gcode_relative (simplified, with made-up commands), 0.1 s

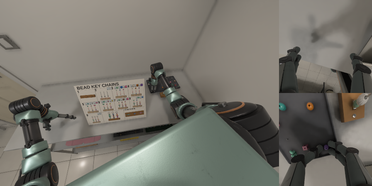R 537 -370 821, 0 0 -100, -89 46 0, 13, tips 0 -15 145, 12 14 147, -12 15 147. L 522 340 876, 0 0 -100, 0 -100 0, 126, tips 0 75 145, 12 -74 147, -12 -74 147. Base. Camera 119 -32 1486, 52 -26 -81, -44 -90 0

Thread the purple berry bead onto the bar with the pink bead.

T1 G91 G1 X0.0 Y0.0 Z0.0 A0.0 B0.0 C0.0 S7.6
T1 M100 (thumb) 0.0 4.4 -0.1
T1 M100 (index) 0.0 -3.2 0.0
T1 M100 (middle) 0.0 -4.6 -0.1
